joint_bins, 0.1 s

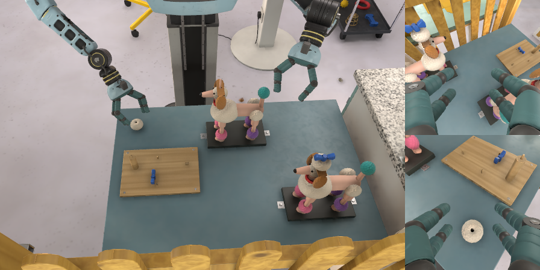R joints 18 86 -73 131 -3 -18 150, 352 -215 78, 54 45 -72, 64 -77 0, 65, tips 19 -40 131, 19 40 131, -19 41 131, -19 -41 131. L joints 2 48 13 133 63 -80 90, 472 260 311, 63 -36 -69, -50 -87 0, 54, tips 19 35 131, 19 -35 131, -19 -35 131, -19 35 131. Torso joints 741. Base. Camera 1073 -6 981, -57 2 -82, 4 100 0

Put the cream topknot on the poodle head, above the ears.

99 127 157 128 133 128 121 148 128 128 128 128 128 128 128 128 128 128 128 128 128 128 128 128 128 128 128 123 128 128 128 128 128 128 128 128 128 128 128 128 128 128 128 128
